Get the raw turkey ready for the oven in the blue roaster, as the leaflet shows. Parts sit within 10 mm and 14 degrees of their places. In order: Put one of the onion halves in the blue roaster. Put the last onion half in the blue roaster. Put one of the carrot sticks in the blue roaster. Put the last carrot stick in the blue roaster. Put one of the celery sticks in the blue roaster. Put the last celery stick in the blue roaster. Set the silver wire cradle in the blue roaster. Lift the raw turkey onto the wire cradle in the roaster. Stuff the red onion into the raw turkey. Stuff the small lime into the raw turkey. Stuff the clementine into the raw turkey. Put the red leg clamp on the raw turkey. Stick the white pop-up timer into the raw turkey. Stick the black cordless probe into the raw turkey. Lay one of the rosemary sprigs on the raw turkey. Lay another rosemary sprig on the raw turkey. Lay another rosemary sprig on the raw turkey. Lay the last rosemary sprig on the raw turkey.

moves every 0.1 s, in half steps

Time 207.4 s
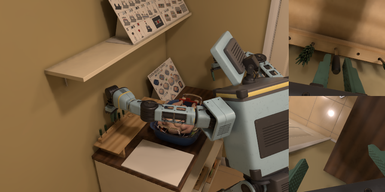C530 R631723689519596479403515484110e680678650 L433740592492600505452500412020e493689535

hold
L500500500500500500497
hold
L500500500500500500497
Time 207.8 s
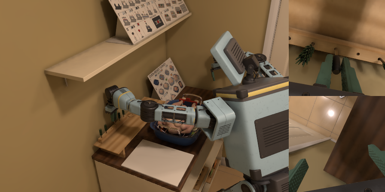C530 R631723689519596479403515484110e679678650 L433739592492600505452500412015e493689535

hold
L499500498500500500497
hold
L499500498498500501497
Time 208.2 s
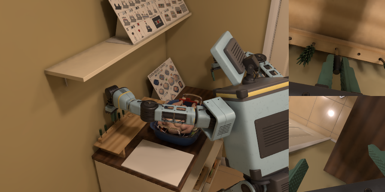C530 R631723689519596479403515484110e680678650 L433739592492600505452501412013e493689535

hold
L499490498
L498480496
L498466496
